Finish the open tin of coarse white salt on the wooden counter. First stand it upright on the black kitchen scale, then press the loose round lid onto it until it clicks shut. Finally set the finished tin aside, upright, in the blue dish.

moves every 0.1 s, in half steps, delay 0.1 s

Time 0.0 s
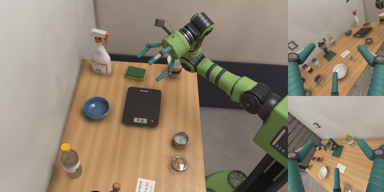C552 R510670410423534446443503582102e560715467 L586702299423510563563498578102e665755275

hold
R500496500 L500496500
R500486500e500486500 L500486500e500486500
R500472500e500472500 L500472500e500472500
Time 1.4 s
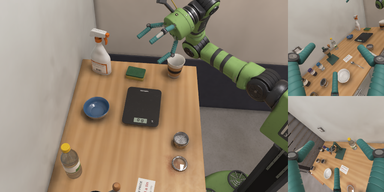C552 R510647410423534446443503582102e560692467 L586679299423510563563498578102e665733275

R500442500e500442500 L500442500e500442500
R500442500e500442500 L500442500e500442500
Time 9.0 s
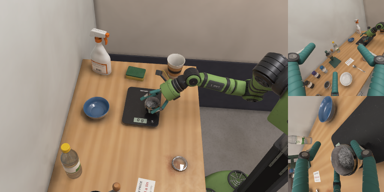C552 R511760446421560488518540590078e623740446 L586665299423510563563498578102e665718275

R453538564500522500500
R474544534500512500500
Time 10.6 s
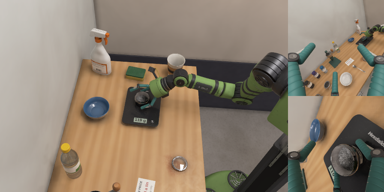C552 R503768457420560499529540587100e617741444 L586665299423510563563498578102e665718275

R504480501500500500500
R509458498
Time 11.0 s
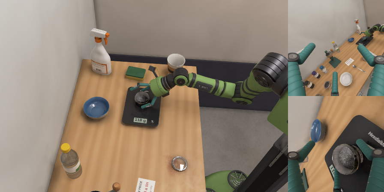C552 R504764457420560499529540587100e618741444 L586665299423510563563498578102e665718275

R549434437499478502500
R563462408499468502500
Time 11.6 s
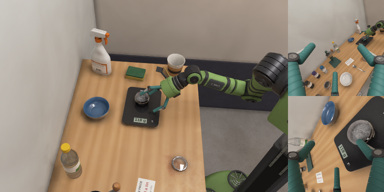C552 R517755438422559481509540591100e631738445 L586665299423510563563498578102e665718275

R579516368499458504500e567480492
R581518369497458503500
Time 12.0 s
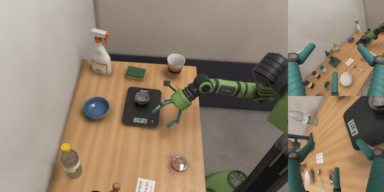C552 R530757417427558465488540591100e641735443 L586665299423510563563498578102e665718275

R580522371498452501500
R579526373498454501500
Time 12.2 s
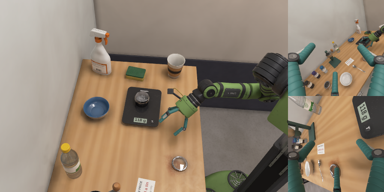C552 R536759408431558456477540589100e644734443 L586665299423510563563498578102e665718275

R577526380498456501500
R570522393498462501500
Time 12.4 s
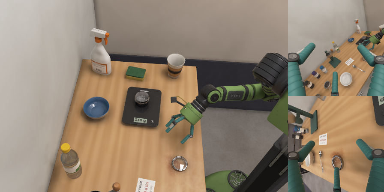C552 R542761398437557448466541585100e647733443 L586665299423510563563498578102e665718275

R555518416498470501500
R540514439498478499500
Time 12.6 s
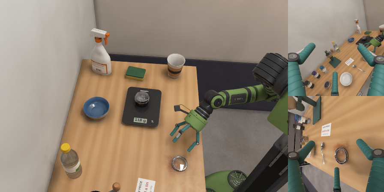C552 R547763390442557441458541581100e648733442 L586665299423510563563498578102e665718275

R523508463498486499500
hold
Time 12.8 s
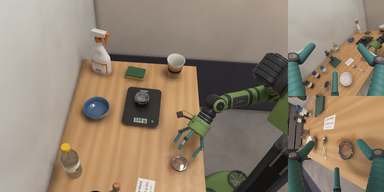C552 R550764385446556438453541578100e648733442 L586665299423510563563498578102e665718275

hold
hold
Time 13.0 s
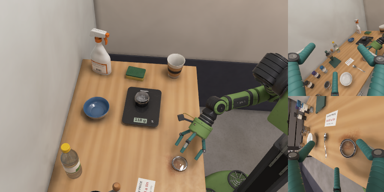C552 R551764383447556437452541577100e648733442 L586665299423510563563498578102e665718275

hold
R493516494
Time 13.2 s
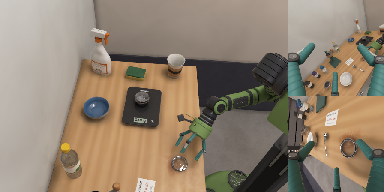C552 R551764383447556436451542577100e648733442 L586665299423510563563498578102e665718275

R487530486
R480548476
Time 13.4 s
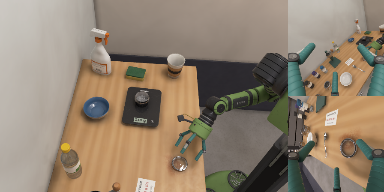C552 R551766383447556436451542577100e647733442 L586665299423510563563498578102e665718275

R475558470
R477554473
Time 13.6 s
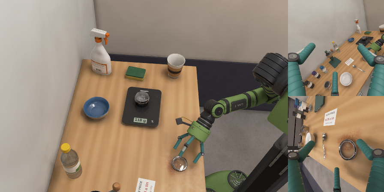C552 R549770380447556436451542577100e645735440 L586665299423510563563498578102e665718275

R481544478
R489528487
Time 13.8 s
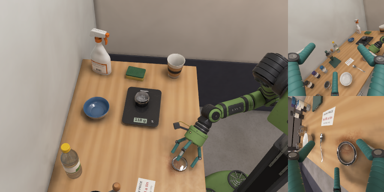C552 R547774378447556436451542577100e643737438 L586665299423510563563498578102e665718275

hold
hold
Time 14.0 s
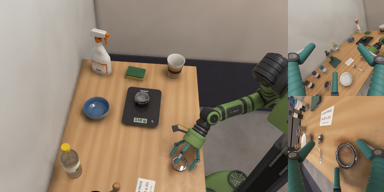C552 R546776378447556436451542577100e642737438 L586665299423510563563498578102e665718275

R500502500500500500460
R500500500500500500460
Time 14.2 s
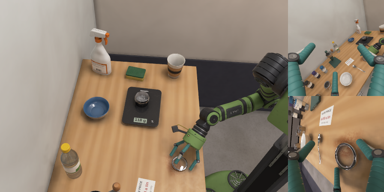C552 R546776378447556436451542577100e642737438 L586665299423510563563498578102e665718275

R500500500500500500460
R500500500500500500469
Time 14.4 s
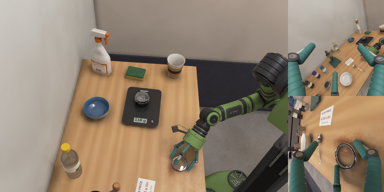C552 R546776378447556436451542577080e642737438 L586665299423510563563498578102e665718275

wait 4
R500480500
R499458504
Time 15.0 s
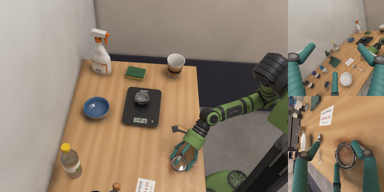C552 R546776378447556436451542577080e642737438 L586665299423510563563498578102e665718275

R490428520500506500500
R482414543500512500500
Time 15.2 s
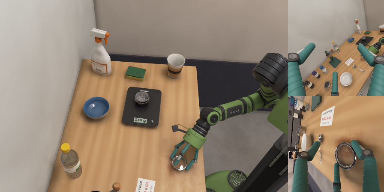C552 R546772378447556436451542577080e643737438 L586665299423510563563498578102e665718275

R467420574500522500500
R453438601500530500500
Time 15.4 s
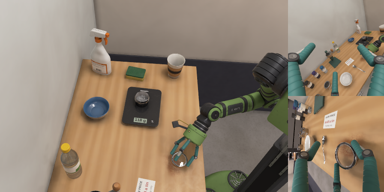C552 R545766381445556438454542579080e643737438 L586665299423510563563498578102e665718275

R443456621500536500500
R438468630499540502500
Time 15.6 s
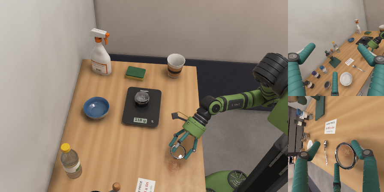C552 R541761389441556443461542582080e642736440 L586665299423510563563498578102e665718275

R437476634501540502500
R439480635502538501500
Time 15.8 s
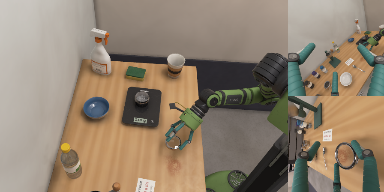C552 R536758399435556449469542585080e642736441 L586665299423510563563498578102e665718275

R439482636502538501500
R438486638500540500500e471500523
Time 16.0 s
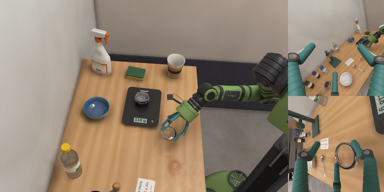C552 R532757409430556456478541588080e640736443 L586665299423510563563498578102e665718275

R438488638500542500500
R438490638500544500500
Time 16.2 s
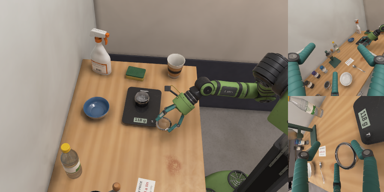C552 R527756420426556463487542590080e637736445 L586665299423510563563498578102e665718275

R438492638500544500500
R439494636502544501500
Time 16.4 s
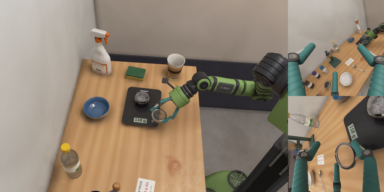C552 R522755431422556472498542591080e634737446 L586665299423510563563498578102e665718275

R443496629502542501500
R448496616502538501500
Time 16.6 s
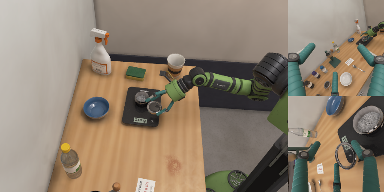C552 R517755441420556481508542591080e630738446 L586665299423510563563498578102e665718275

R459498592500530500500
R471498567500520500500
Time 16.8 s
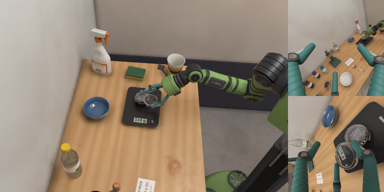C552 R513754450418557489517541589080e626739446 L586665299423510563563498578102e665718275

R485498539500512500500
hold
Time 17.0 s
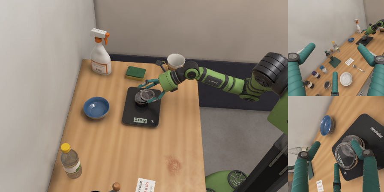C552 R511754455418557494522542588080e624739447 L586665299423510563563498578102e665718275

hold
R499500502
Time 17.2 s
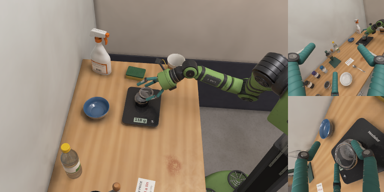C552 R510754457418557495523541588080e624739447 L586665299423510563563498578102e665718275

hold
hold
R490506499
